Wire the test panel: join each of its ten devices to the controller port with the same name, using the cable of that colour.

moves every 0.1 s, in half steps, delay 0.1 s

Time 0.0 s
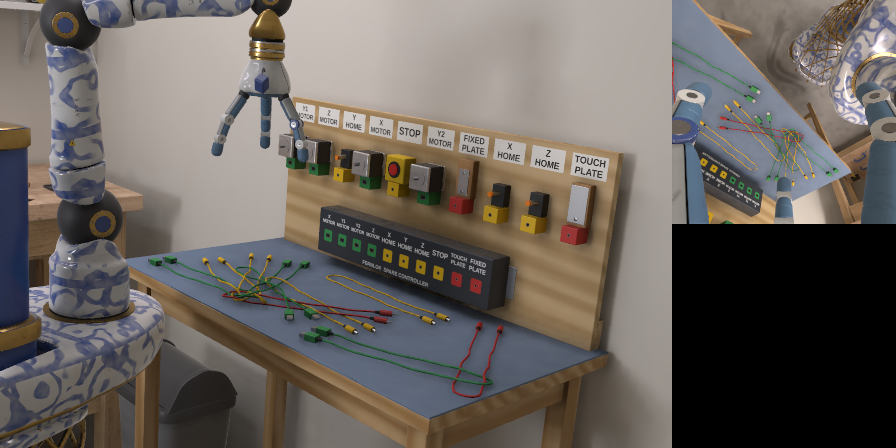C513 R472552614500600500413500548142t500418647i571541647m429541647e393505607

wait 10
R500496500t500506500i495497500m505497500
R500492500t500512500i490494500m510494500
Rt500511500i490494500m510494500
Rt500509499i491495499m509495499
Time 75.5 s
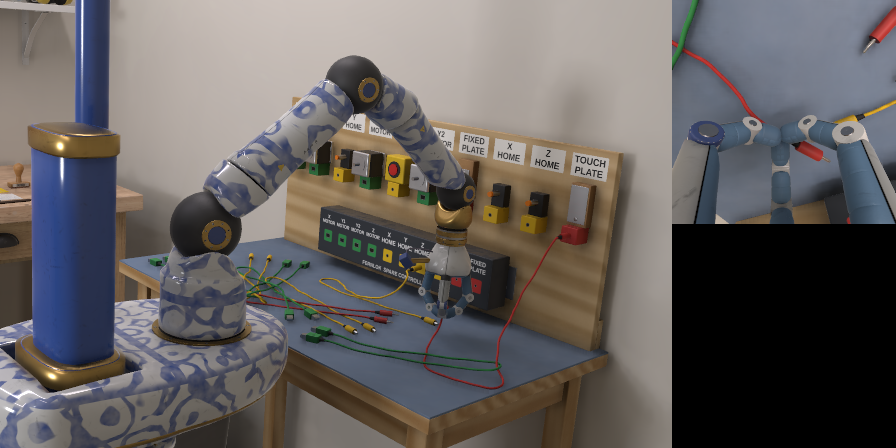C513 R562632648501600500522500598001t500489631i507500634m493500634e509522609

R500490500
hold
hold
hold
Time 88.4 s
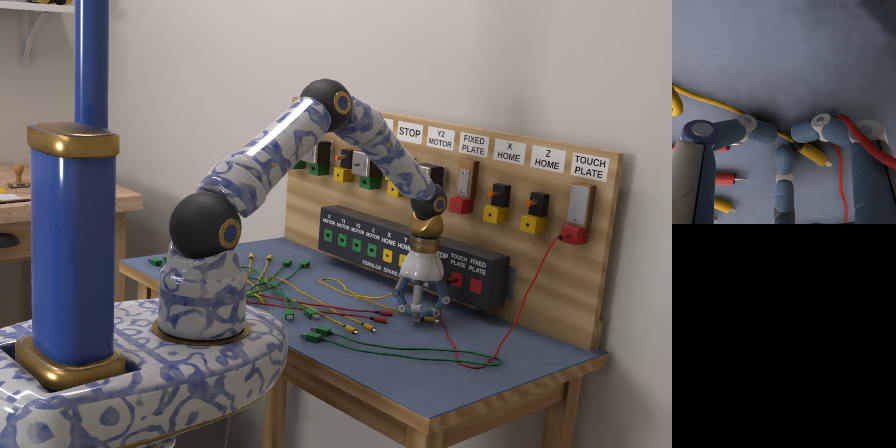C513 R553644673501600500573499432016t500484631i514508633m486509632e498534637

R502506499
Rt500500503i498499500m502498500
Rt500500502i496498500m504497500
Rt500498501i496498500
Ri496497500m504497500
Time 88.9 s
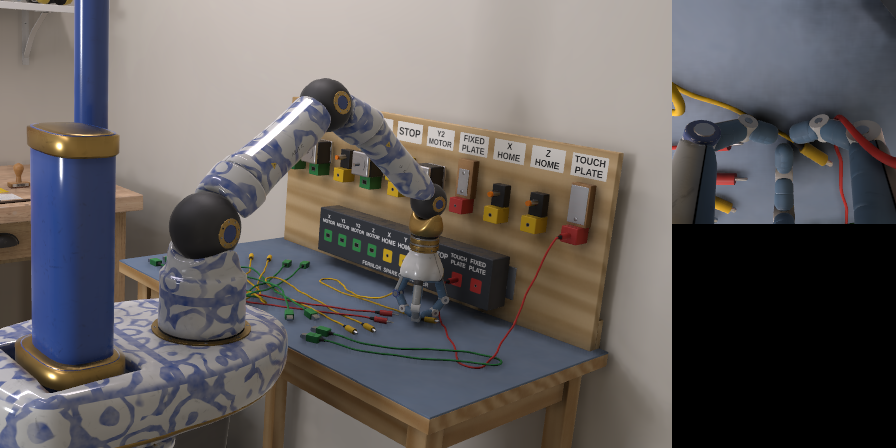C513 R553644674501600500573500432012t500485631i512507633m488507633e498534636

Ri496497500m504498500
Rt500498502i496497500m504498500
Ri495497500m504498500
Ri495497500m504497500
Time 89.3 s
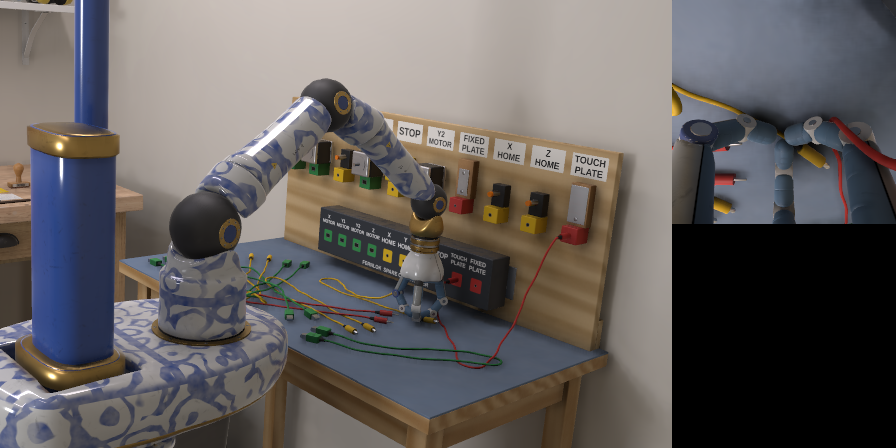C513 R553644673501600500573500432007t500484631i508505633m492505633e498534636

Ri495497499m505497499
Ri499500499m506497499
Rm507497498
Rt500501501i495498497m504498497
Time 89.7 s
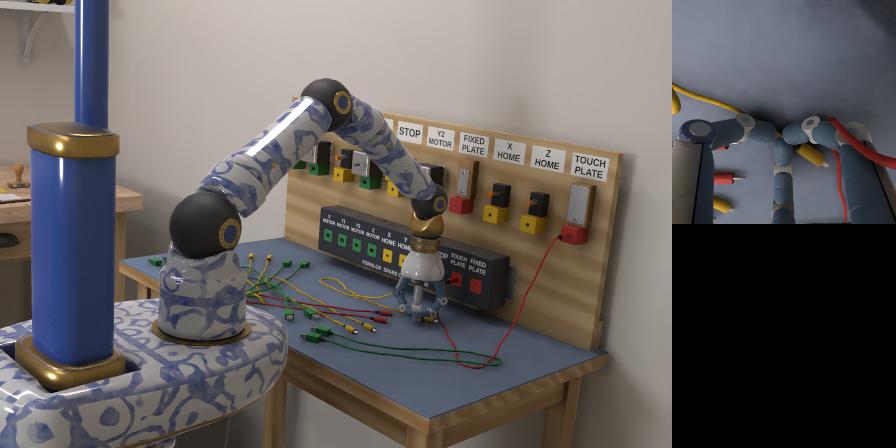C513 R553643673501600500573500432006t500483631i508503634m493503634e498534636

Rt500504499i491496494m507497494
Rt500506497i487494491m510495491
Rt500506497
hold
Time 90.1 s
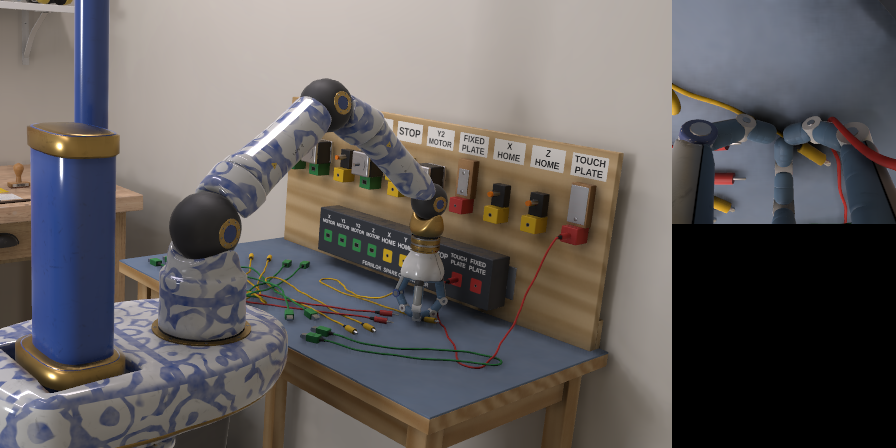C513 R553644673501600500573499432005t500485630i508503634m494503634e498534636

Rm511496492
Rt500502500i488496492
hold
Rt500502500
Rm512497493
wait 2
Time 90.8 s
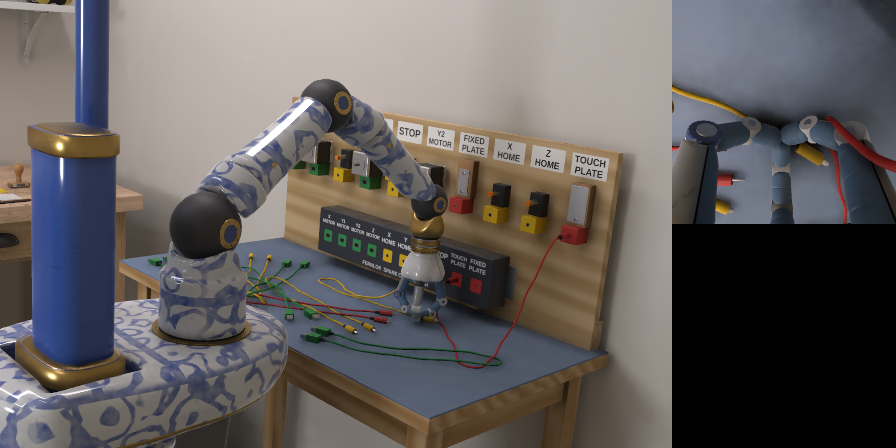C513 R553644673501600500573499432001t500488629i507501633m493501633e498534636

Ri487496492m512496492
R498502501
R498494501t500502499
R498486501
R497480499t500503499
R500474500t500501500i490498494m511498494
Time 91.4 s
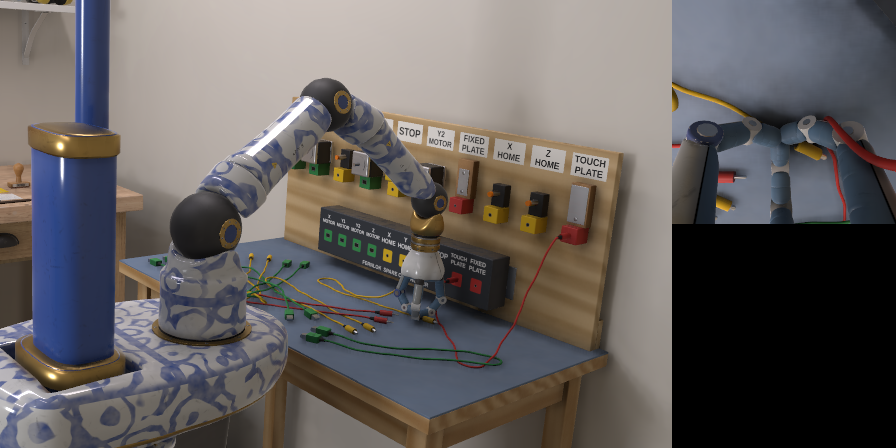C513 R553643673500600500573499432001t500489629i507500633m493500633e497534636

R500468500t500499501i492499496m508500496
R500464500t500500501i491499495m510499495
R500462500t500501500i490498494m511498494
R500462500t500502499i489497493m512498493
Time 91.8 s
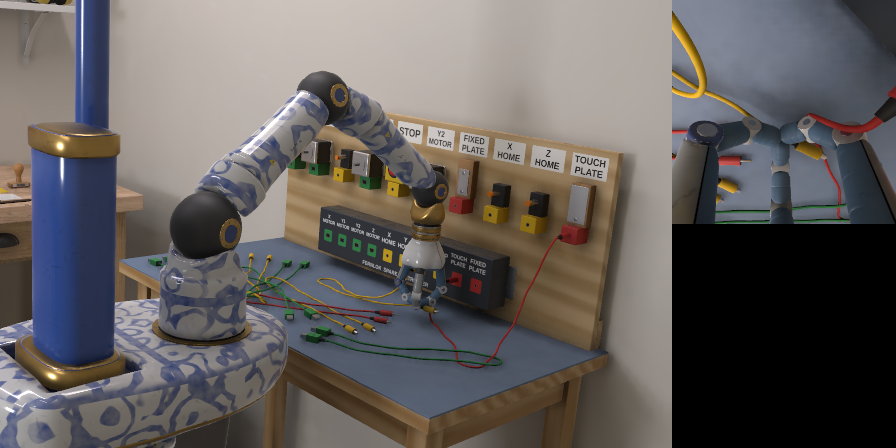C513 R553636673501600500573499432001t500488630i507500634m493500634e496531635

R500466500t500503499i487497492m513497492
R500474500t500504498i486496491m513497491
Ri486496490m514496490
Rt500502499i488497493m512498493
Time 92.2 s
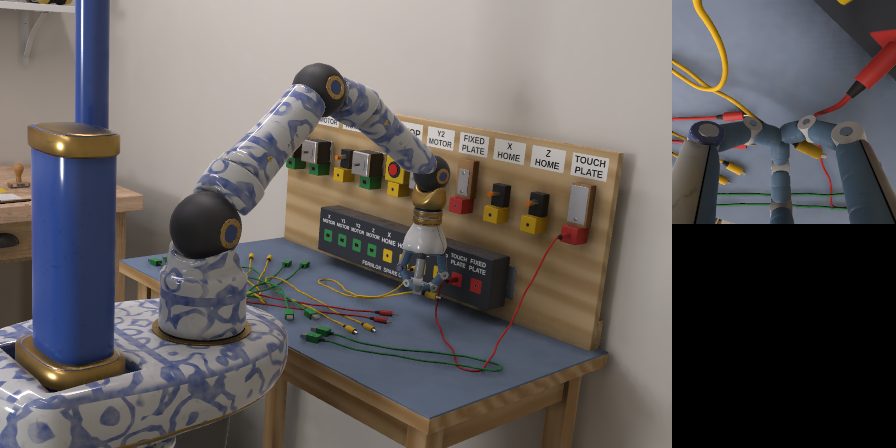C513 R553629673501600500573499432000t500489631i507500634m493500634e494527633

Rt500501500i491499495m510499495
hold
Ri490498494
R501496497500494500500
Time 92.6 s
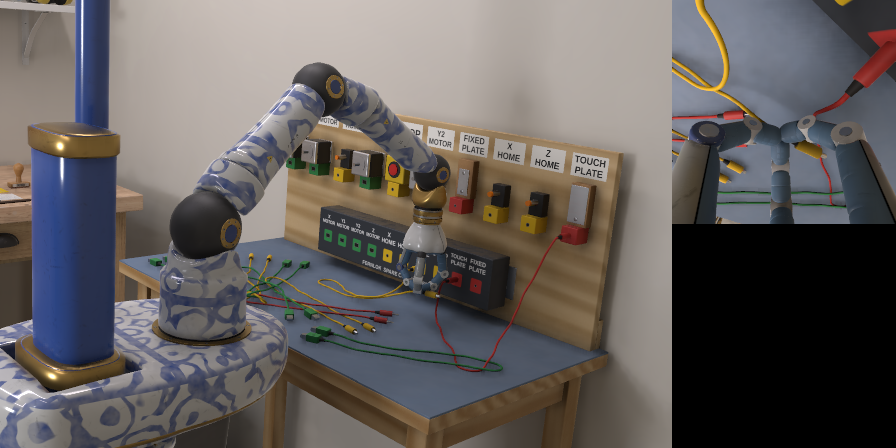C513 R553629673500600500573499432001t500489631i507500635m493500635e494527633

R500486488499480498500
R498476478498468497500
R496466470498458497500
R496456463498452497500
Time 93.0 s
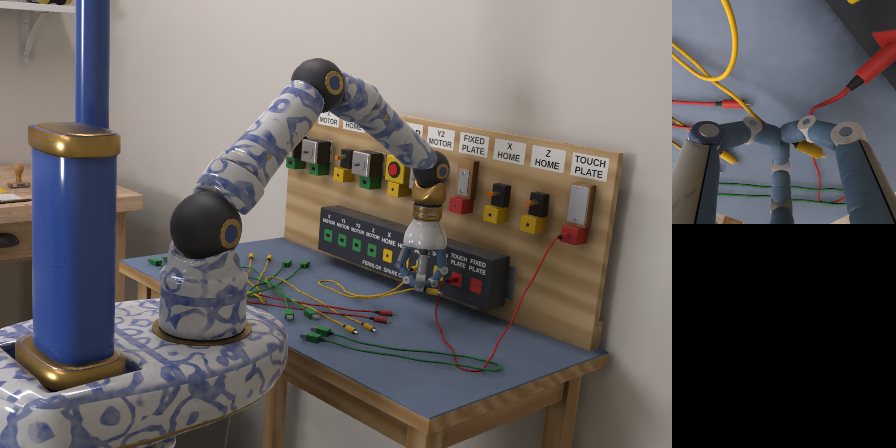C513 R553626671502600499582498442001t500489632i507500635m493500635e493525631

R495446454497448495500i489498493m511498493
R499438444497444495500t500503498i488497492m512497492
R505432436497442495500i487496491m513497491
R516430431499440494500t500504497i486496490m514496490
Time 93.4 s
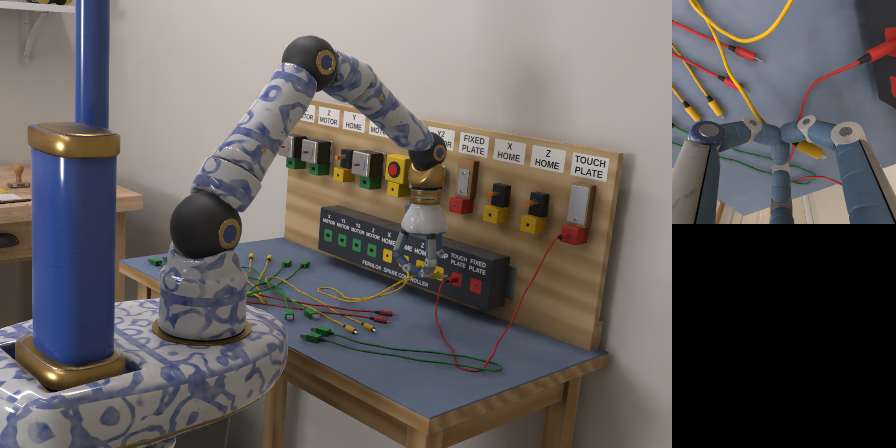C513 R552617663506600499596494473001t500489632i507500635m493500635e489515621

R529432428500438493500t500504497i485496490
R543438429501438494500t500505497i485496489m515496489
R556444435500440496500
R565452448501444494500
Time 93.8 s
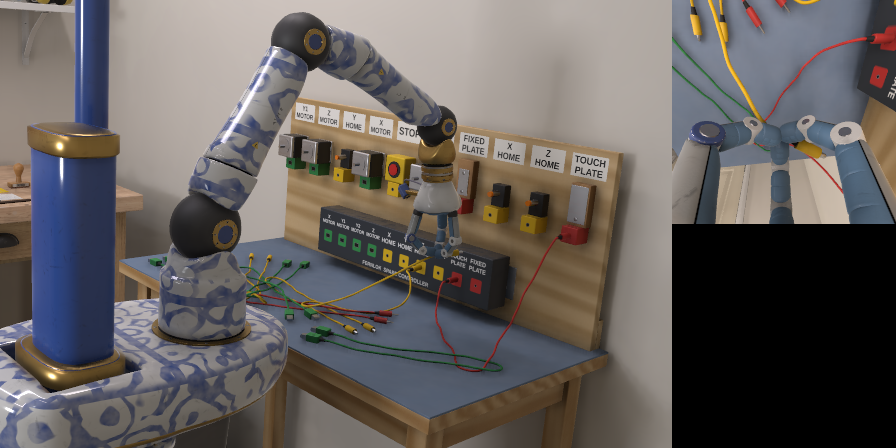C513 R558601646512599504597488523000t500489631i507500635m493499635e487506606

R569458471501448494500
R567468494502452496500i485495489
R559482515502458496500
R546492525502470496500
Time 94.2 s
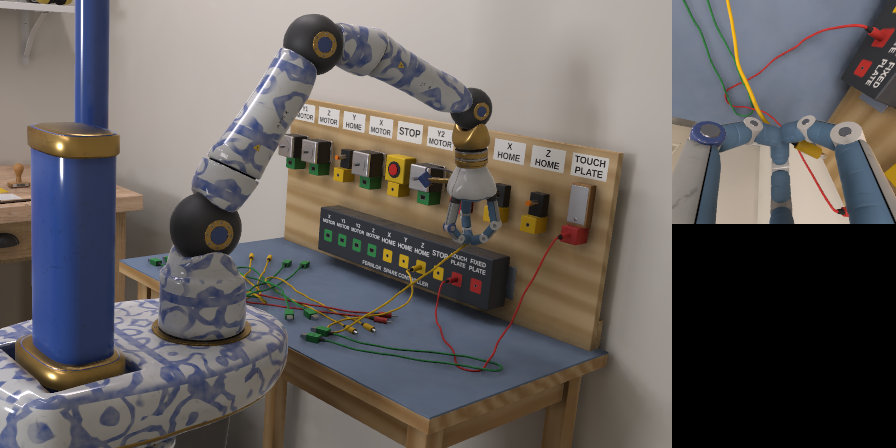C513 R572592639513599509580484558000t500489631i507500635m493499635e493508601

R532494525501484497500t500504497i486496490m514496490
R520496518502494499500t500502499i488498493m512498493
R510500508t500501499i490498494m510499494
hold
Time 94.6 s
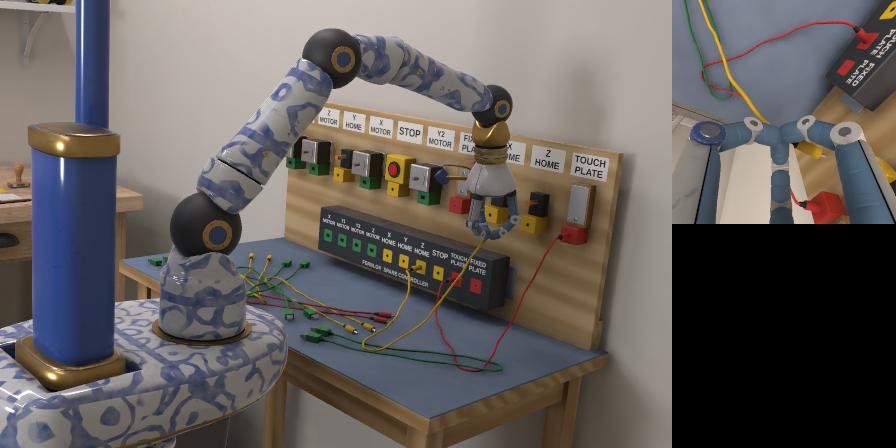C513 R580590644512599512570483569000t500489632i507500635m493499635e500513603

hold
hold
hold
hold
R513500513
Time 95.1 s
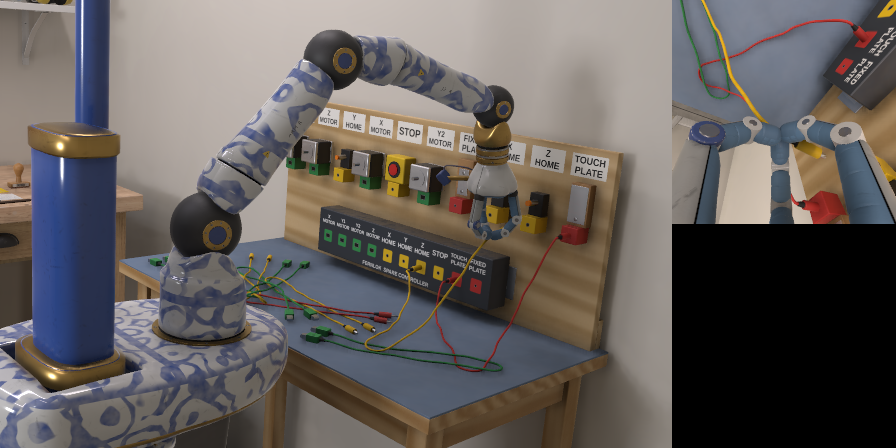C513 R580590644512598513570482569001t500489632i507500635m493499635e500513603

R527500525
R538502535
R539502537499502498500
R533502531
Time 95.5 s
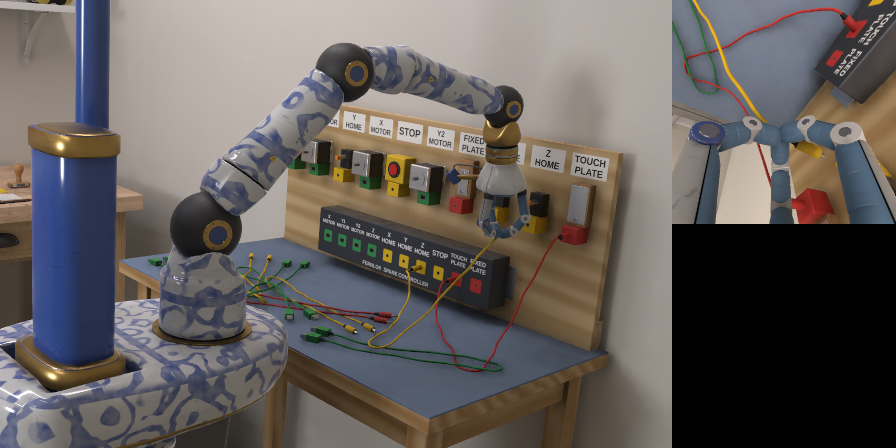C513 R586590650512598512570483569001t500489632i507500635m493499635e505518607

R524500523502502499500t500503499i489497493m512498493
R512500512t500502499i489498494m511498494
hold
hold
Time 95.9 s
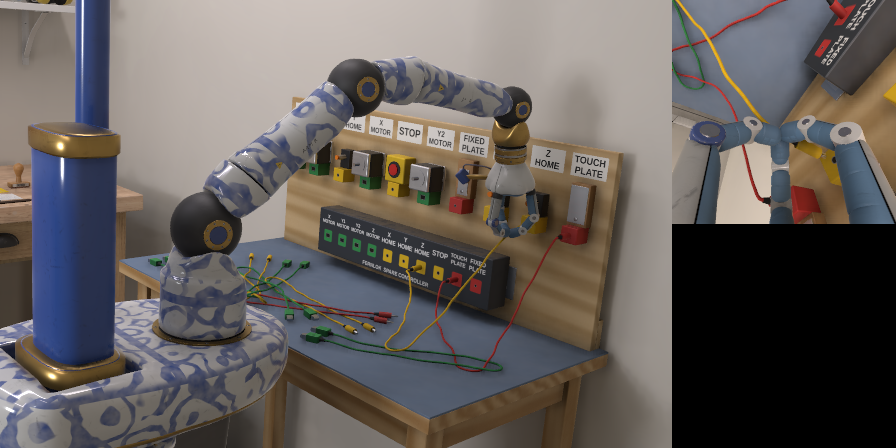C513 R590591654513598512571482568001t500489632i507500636m493500636e510524610

R503498505t500503498i488497492m512498492
R507496507i487497491m513497491
R507498507t500504497i486496490m514497490
R507498507t500505497m515496490
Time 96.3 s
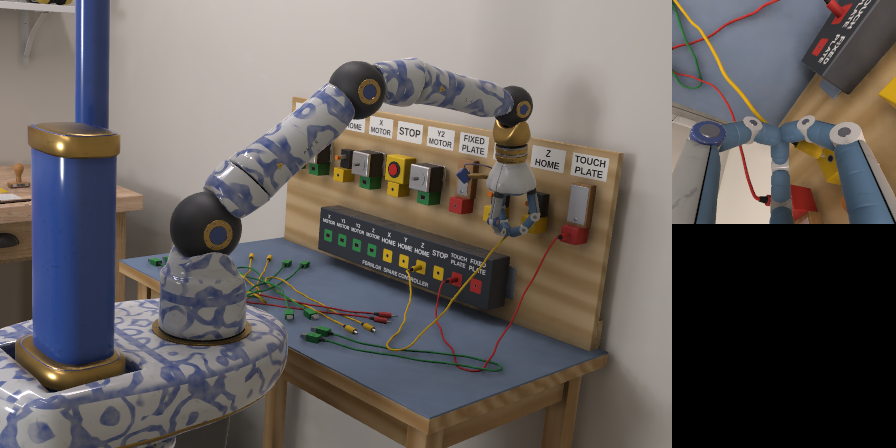C513 R591590655513598512571482568001t500489632i507500636m493499636e510525611

R506500506t500506497i485495489m516496489
R507502503t500506496i484495488m516495488
R506504501t500504497i487496491m513497491
R506502501t500502498i489498493m511498493
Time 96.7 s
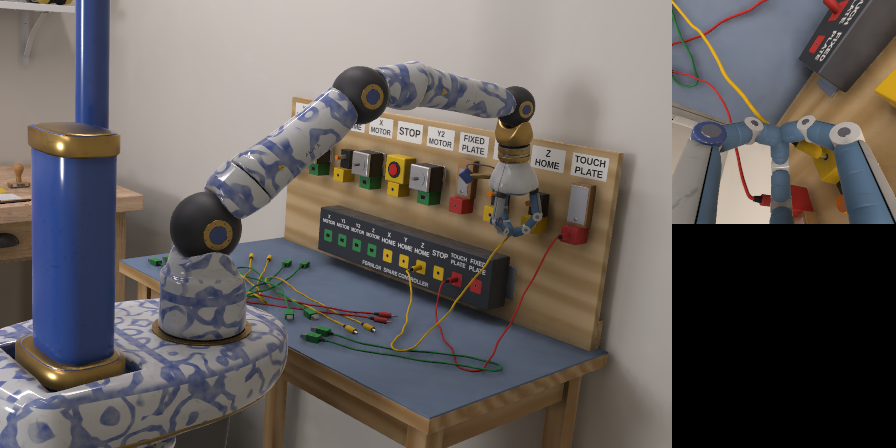C513 R593591656513598512571482568000t500490632i507500636m493499635e512527612

R507500503
R505498504
R503496505501496497500t500503498i488497492m512498492
R501492506504490495500t500504497i487497491m513497491
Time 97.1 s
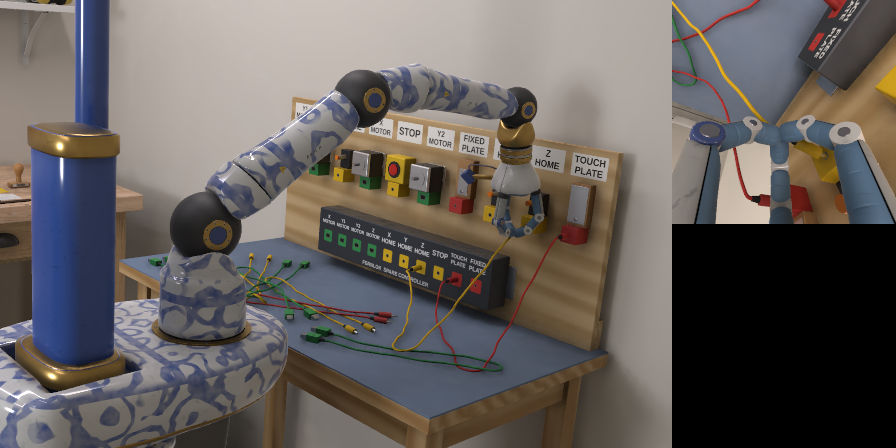C513 R594591656513598513571482568001t500489632i507499636m493499636e513528612

R501488506506488494500t500505497i486497491m514497491
R501488506506488494500t500506496i485497490m515497490
R501488506506488494500t500507496i484496489m516497489
R501488506507490496500t500507495
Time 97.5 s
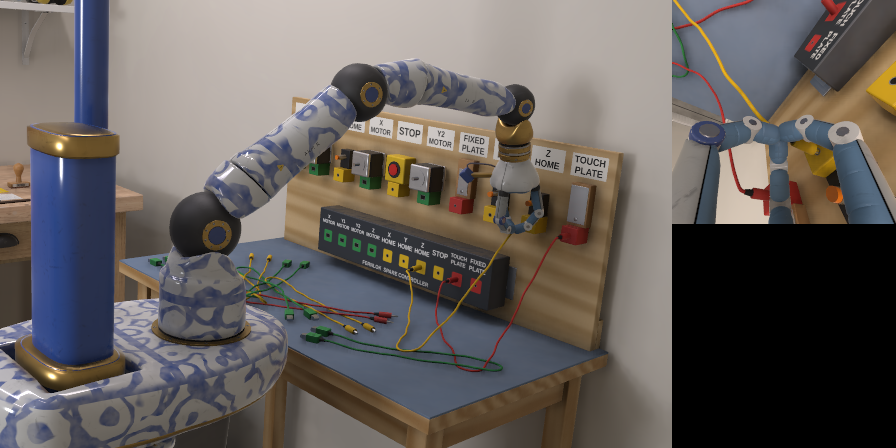C513 R593589657516597517564477573001t500488633i507498636m493498635e512526610

R503492505505494497500i484497488
hold
hold
R504500507t500510493i481495485m519495485
R506500510t500517487i473490472m527491473
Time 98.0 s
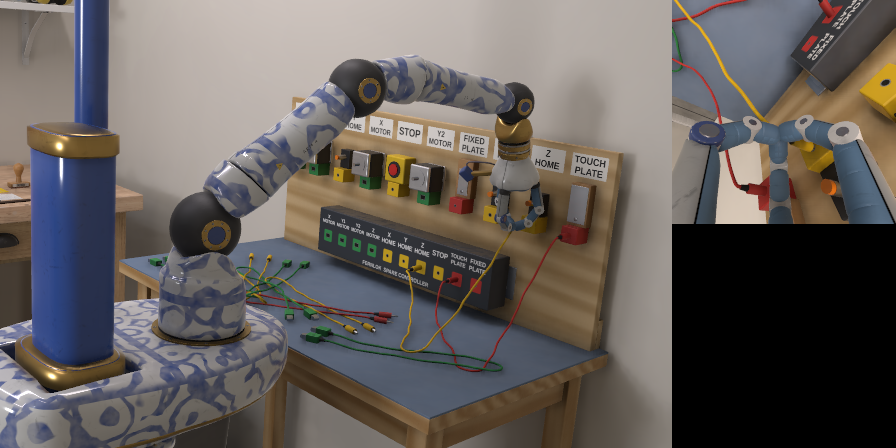C513 R593587657517597520561474575001t500488633i506498635m493497635e511524609

R508500514t500524479i466486457m534487457
R511502514t500524478i466487456m534487456
R515506517
R516506518t500525477m534488457
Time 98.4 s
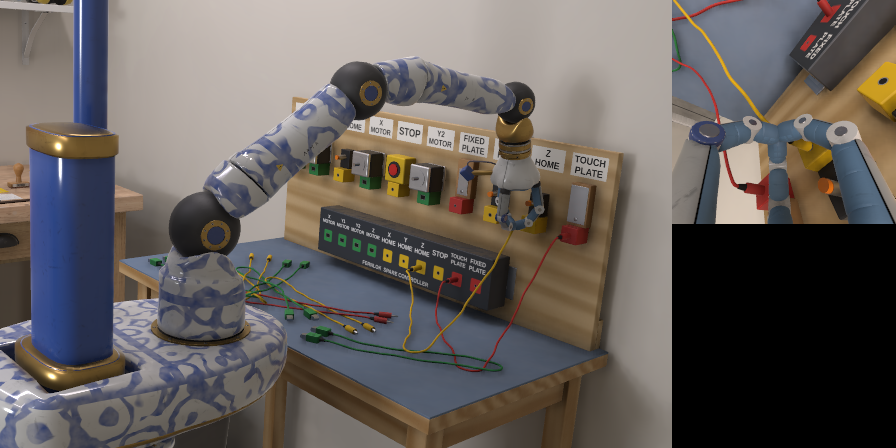C513 R594587658516597520561474575002t500488633i506496635m494496634e512525609

R516504523
R513502520
R517500520m534489458
R519498519
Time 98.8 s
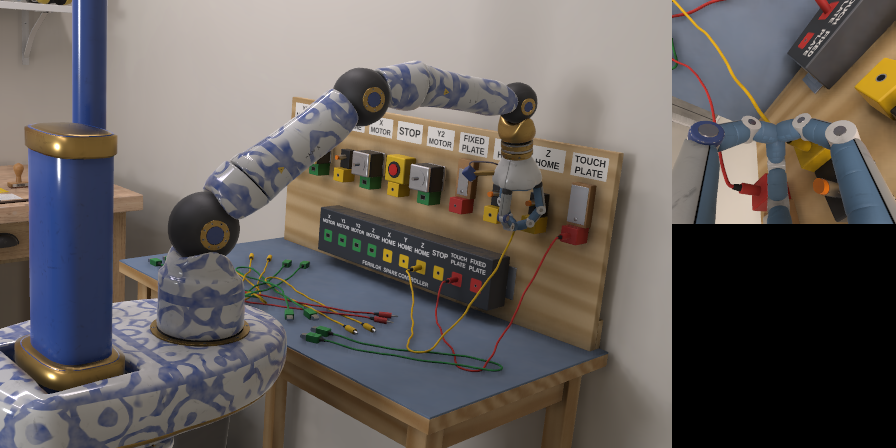C513 R595587659516597520561475575004t500487634i506495634m494495634e513528611

R520500518
R520502518t500527476
R520504518i466491458
R519506519
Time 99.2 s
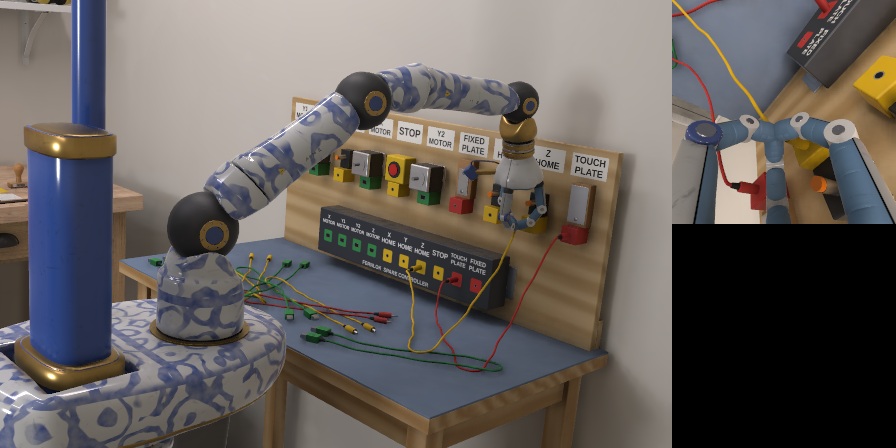C513 R596587659516597519561475575007t500485634i507493634m494493634e514529611

R511504514
R505504509
R500502504
R496502500
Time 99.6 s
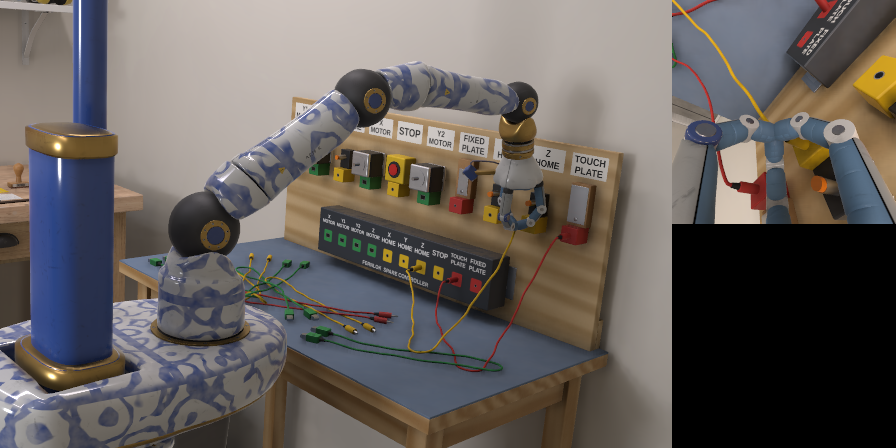C513 R595587659516597520561474575006t500485634i507493634m494493634e513527611

hold
hold
hold
R493502497
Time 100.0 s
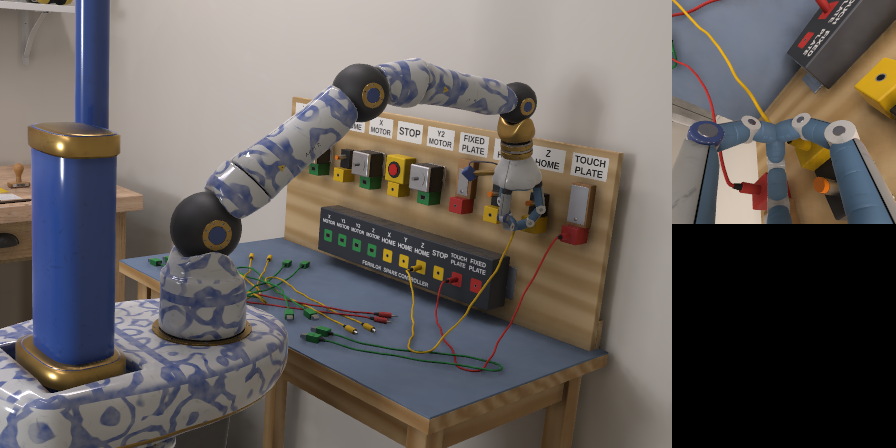C513 R595587659517597520561474575004t500487634i506494634m494494634e512526610

R488502491
R489500493t500525477i467490460m533490460
Ri467489460
Rt500525475i466488457m534488457
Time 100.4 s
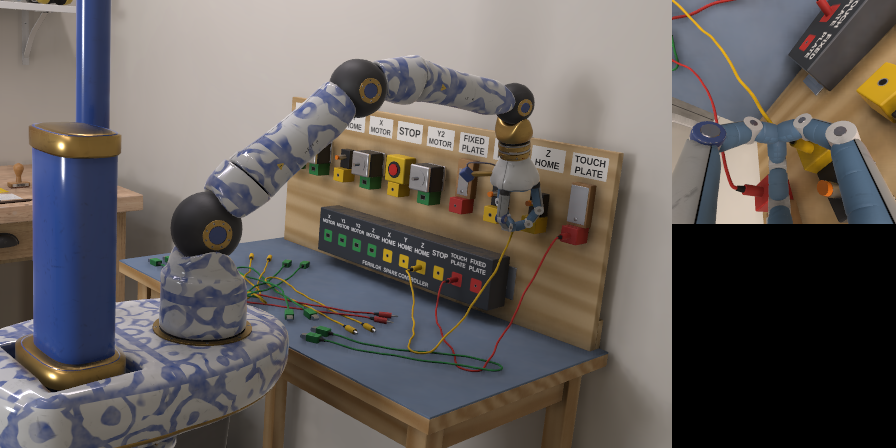C513 R594588658517596520561474575002t500489634i506496634m494496635e511524609

Rt500525475
Rt500525477i467487458m533487458
R494498494t500519483i473491470m527491470
Rt500506493i491501488m509501488
Rt500495498i506510497m494510497
Rt500493500i510509499m491509499
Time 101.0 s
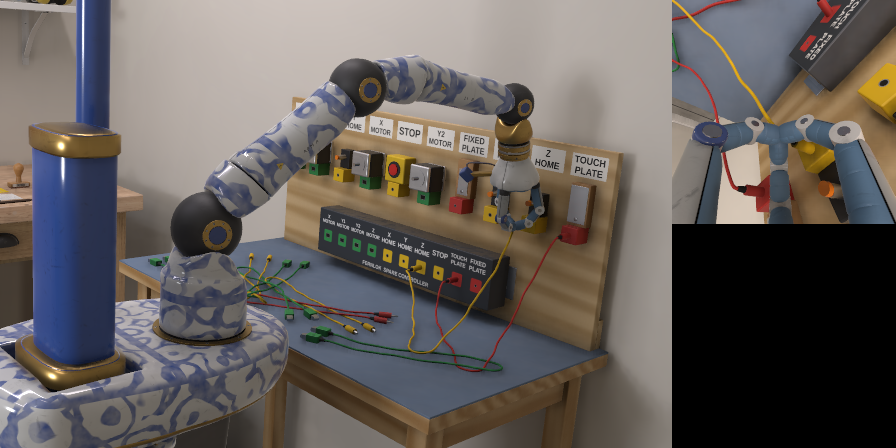C513 R594588658517596520561474575000t500490632i507499632m493499633e510523609

Rt500491501i510510501m491510501
Rt500496500i506505501m494505501
Rt500499500i501502501m499502501
Rt500501500
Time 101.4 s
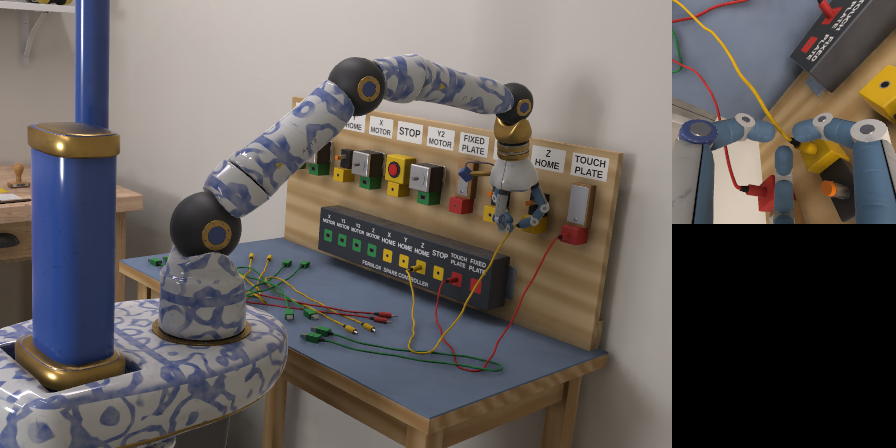C513 R593588657517597520561474575019t500482633i516509632m485509632e510523608

hold
hold
Ri499500500
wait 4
R491492494
R482486485
R472480473
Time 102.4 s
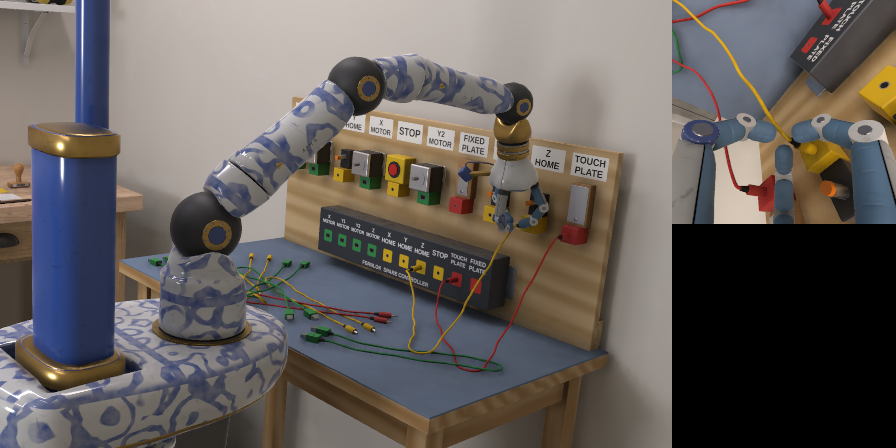C513 R593587657517597520561474575017t500483633i514508633m486508633e509522608

R462478465
R451478455
R440482445
R437486440
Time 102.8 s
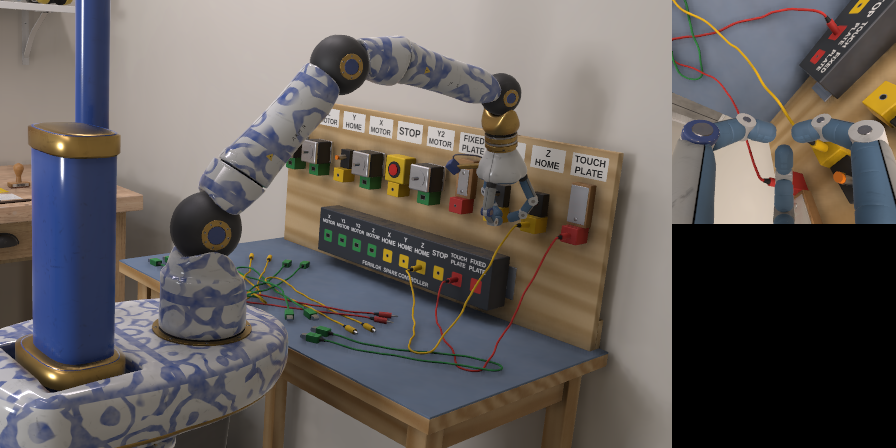C513 R584583650517596521561473575017t500483633i514508633m486508633e501513602

R439488443
R446492451
R453494458
R468496471
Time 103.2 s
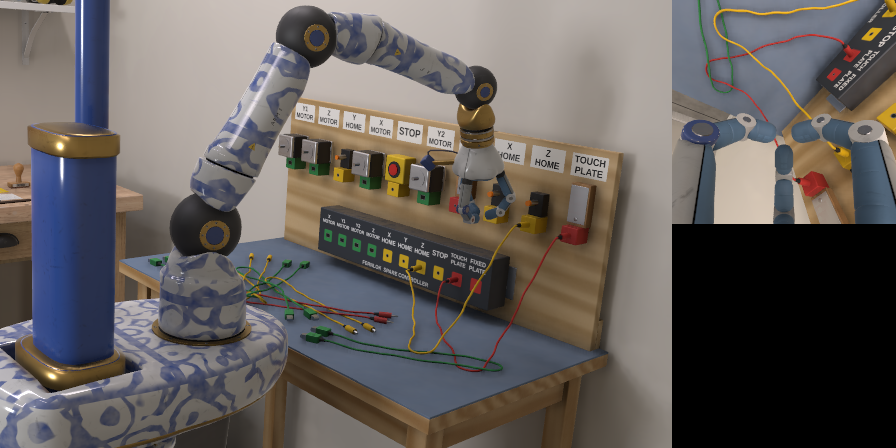C513 R573581639517596521561473575017t500483633i514508633m486508633e488504594

R477498479
R488500488
hold
hold
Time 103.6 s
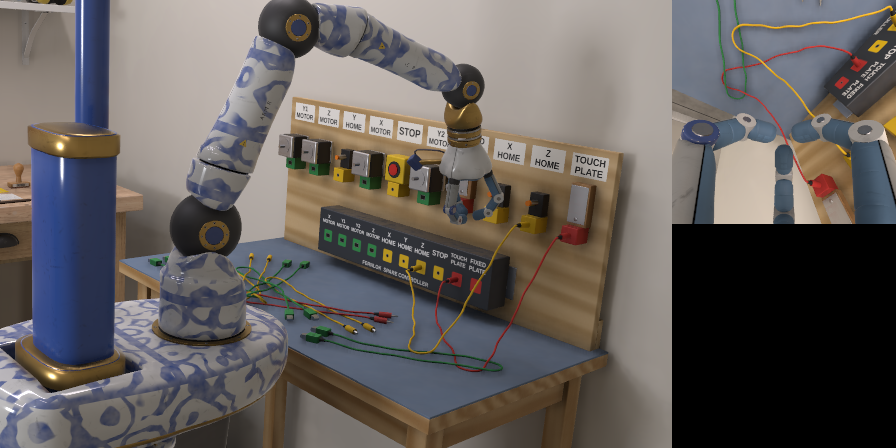C513 R566580633517596520561473575017t500483633i514508633m486508633e482501591

hold
hold
B500504500
B500511500
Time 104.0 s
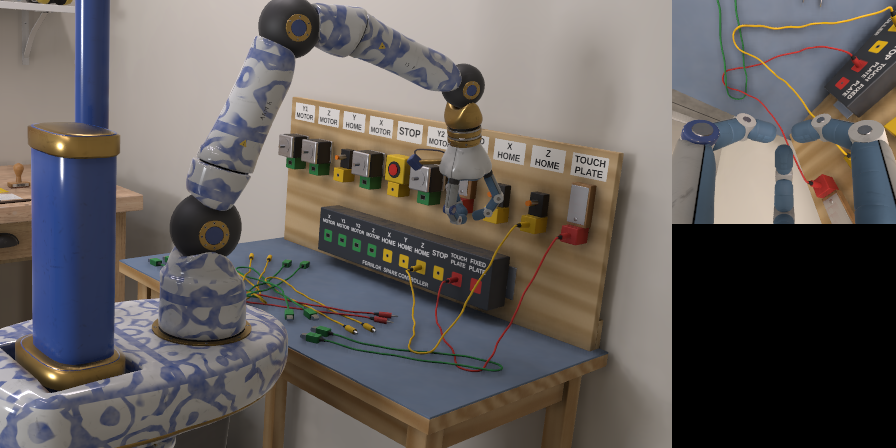C513 R566580633517596520561474575017t500483633i514508633m486508633e482501591

B500519500
B500526500
B500534500
B501539501
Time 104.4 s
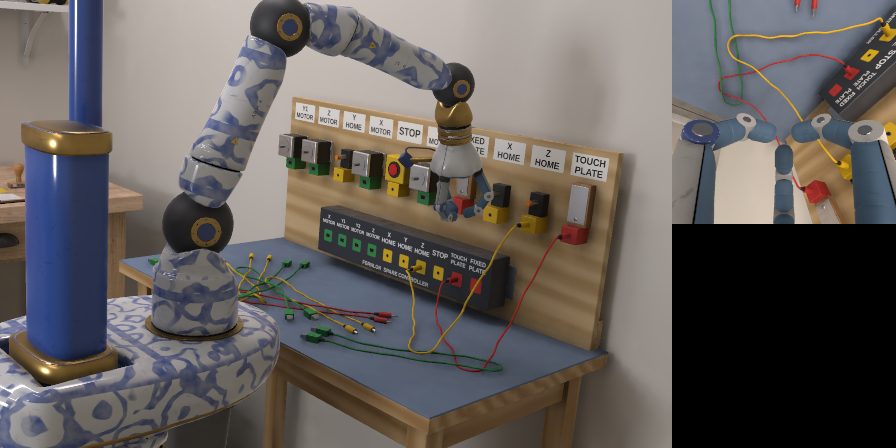C513 R561580638517597520561474575017t500483633i514508633m486508633e477501597

B501544501
B501548500
B501552500
B501554500
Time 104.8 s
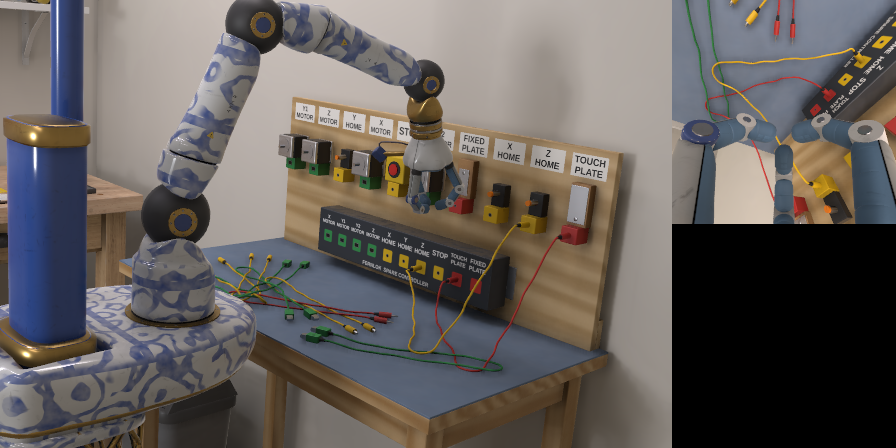C513 R549580652517597520561474575017t500483633i514508633m486508633e465501611

B501554500
B501554500
B501552501
B501549501
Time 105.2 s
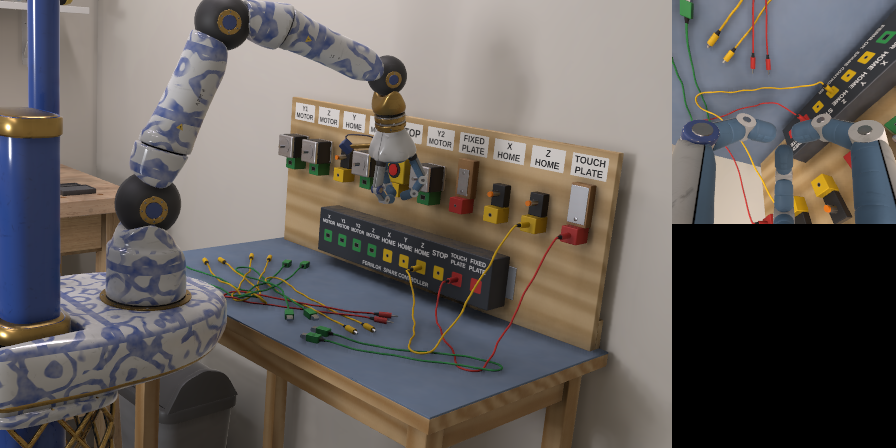C513 R533580670517597520561474575017t500483633i514508633m486508633e450501628

B501544500
B500540500
B500534500
B500527500
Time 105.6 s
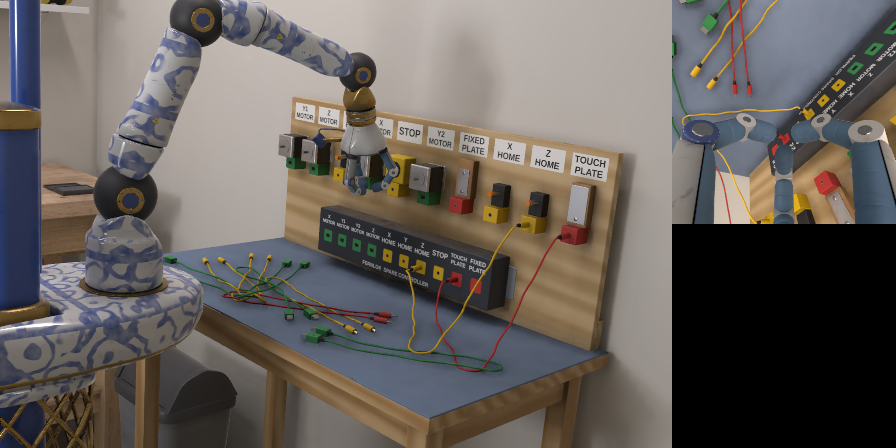C513 R520580685517597520561474575017t500483633i514508633m486508633e437501643

B501520500
B501512500
hold
hold
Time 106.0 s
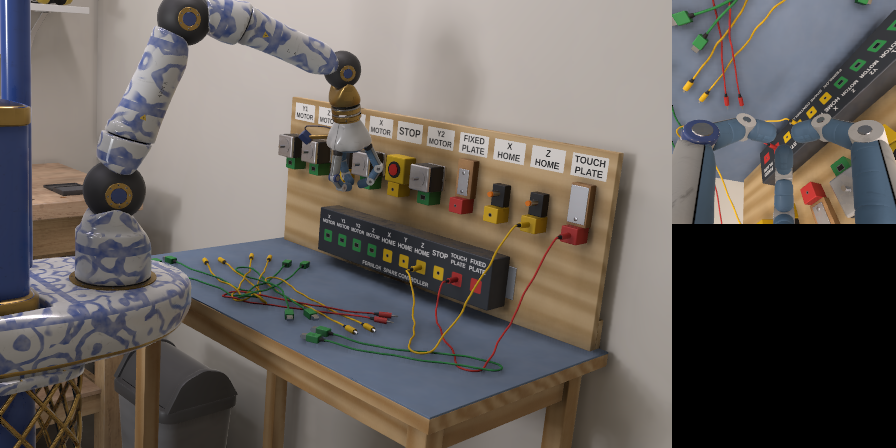C513 R514580692517597520561474575017t500483633i514508633m486508633e431501650

R500500500
R494500513498498501500
R489500528497498502500
R481500542495498503500
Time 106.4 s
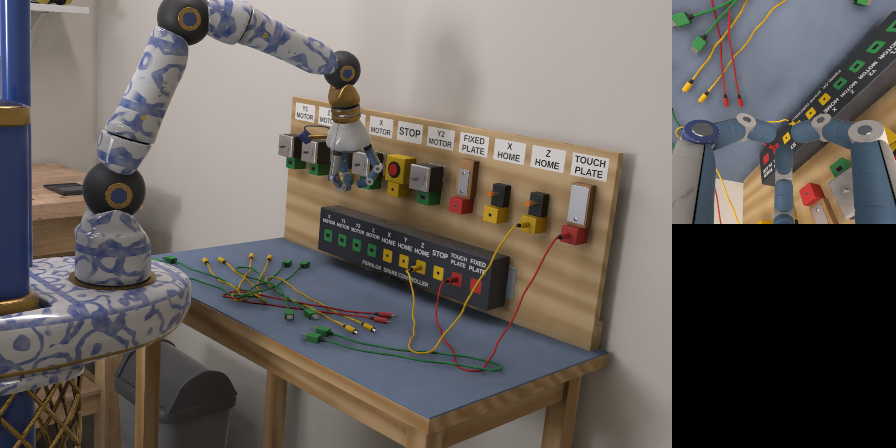C513 R514580693516597520560474576017t500483633i514508633m486508633e431501650

R476500557495498503500
R470500573496496505500
R464500583496496505500
R461502592493496504500
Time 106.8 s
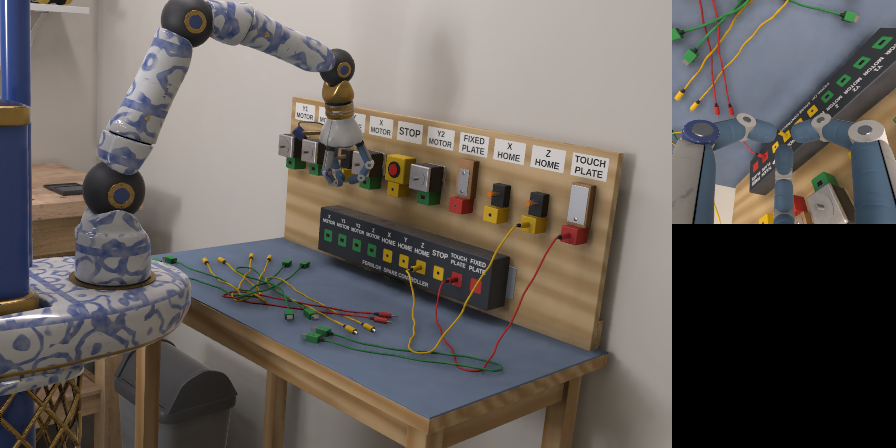C513 R509580705513598517560479577017t500483633i514508633m486508633e432502655

R459502593493496504500
R460502595494494506500
R460504595494494506500
R461516592493496504500
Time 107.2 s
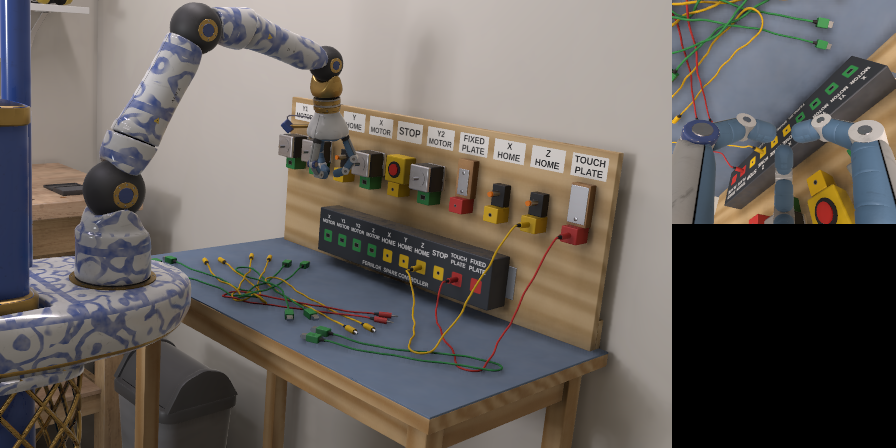C513 R500581725509599512558485580017t500483633i514508633m486508633e435506664

R462530587493496504500
R471556567496496505500
R478578549496496505500
R488592526495496503500
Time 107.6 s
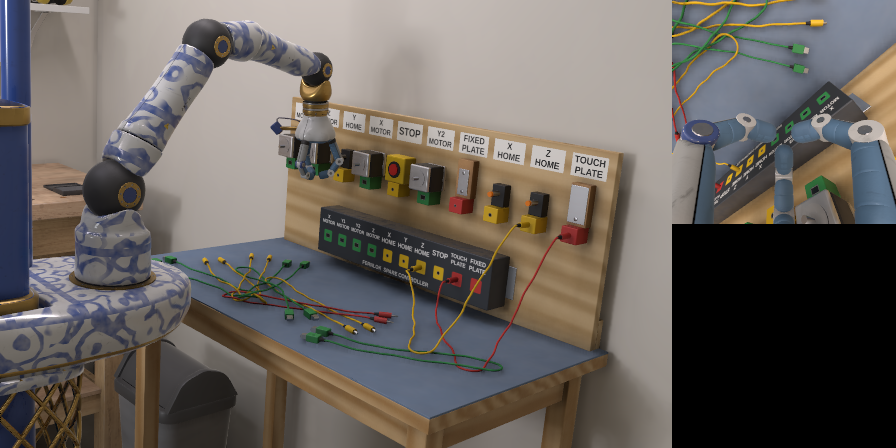C513 R492588743505600507555491583017t500483633i514508633m486508633e438513677

R496600512495494503500
R501598502496496505500
R502594499496496505500
R501582497497498502500
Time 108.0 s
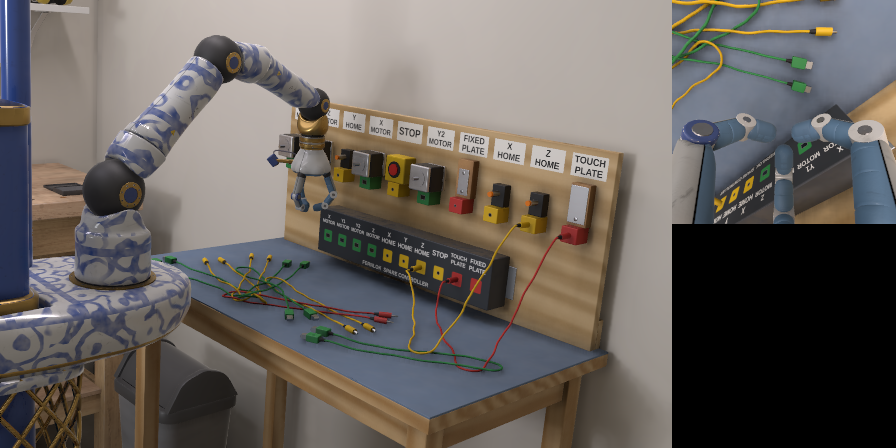C513 R491608747502600503553497585017t500483633i514508633m486508633e443521684

R499566498497498502500
R499546498
R500534500
R500518500
